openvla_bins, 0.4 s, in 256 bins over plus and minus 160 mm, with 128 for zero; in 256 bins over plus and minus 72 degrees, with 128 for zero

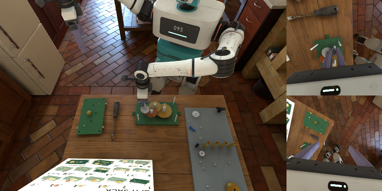R -288 -258 735, 4 56 83, -30 -79 54, 128. L 2 39 859, 3 56 83, 2 -83 56, 16. Base. Camera 812, -3 -56 -83

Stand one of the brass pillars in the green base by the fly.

128 128 128 128 128 128 255 127 125 125 128 128 128 62 128 128 128
